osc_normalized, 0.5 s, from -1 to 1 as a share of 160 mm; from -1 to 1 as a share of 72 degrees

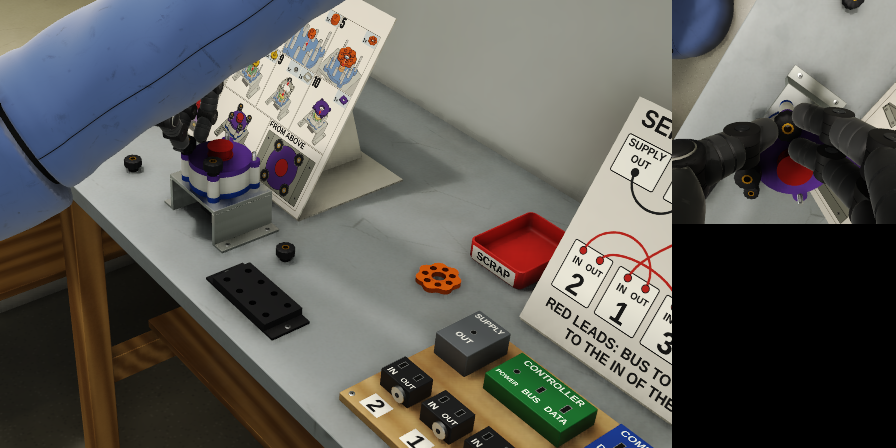R 588 10 133, 1 0 -100, 90 44 1, 9, tips 0 -16 176, 15 16 178, -15 15 178. Camera -159 -977 832, 60 57 -56, 71 -70 5

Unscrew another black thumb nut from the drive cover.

[0.010, -0.010, -0.001, 0.002, 0.000, 0.525, 1.00, 0.000, 0.014, -0.006, 0.000, -0.018, -0.008, 0.000, -0.007, -0.004]
